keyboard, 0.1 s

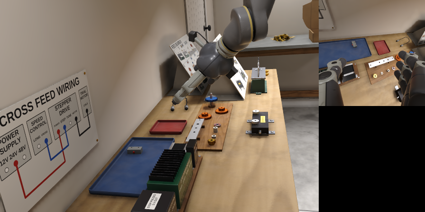R 72 273 986, -48 65 59, 62 -23 75, 135, tips 0 -81 177, 30 77 179, 0 77 179, -30 77 179. Base. Camera 520, -4 32 95, 99 11 0

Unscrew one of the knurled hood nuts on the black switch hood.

> d6 f3 w6 k2 e2 j2 x16 thumb 0 2 0 index 0 -4 0 middle 0 -4 0 ring 0 -4 0
